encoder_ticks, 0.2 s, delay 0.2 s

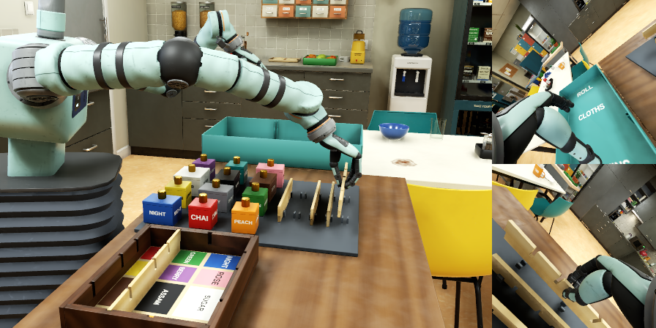R joints 98 48 -106 59 -116 55 -130, 707 -277 89, 0 0 -100, 94 -34 0, 1, tips 13 33 105, 21 46 106, 5 46 106. L joints 61 45 -12 103 95 -136 85, 566 244 240, 0 0 -100, -100 0 0, 81, tips 13 10 103, 18 -89 104, 3 -90 105. Torso joints 242. Base. Camera 358 -1286 438, 12 95 -28, 99 -12 1
3161,2588,845,2717,729,2672,568,1,13,33,105,21,46,106,5,46,106,2747,2558,1906,3219,3128,504,3015,81,13,10,103,18,-89,104,3,-90,105,242,0,0,2048

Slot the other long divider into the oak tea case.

3213,2831,803,3025,638,2674,657,0,15,48,99,19,39,103,5,39,102,2747,2558,1907,3218,3127,504,3014,81,13,10,103,18,-89,104,3,-90,105,242,0,0,2048
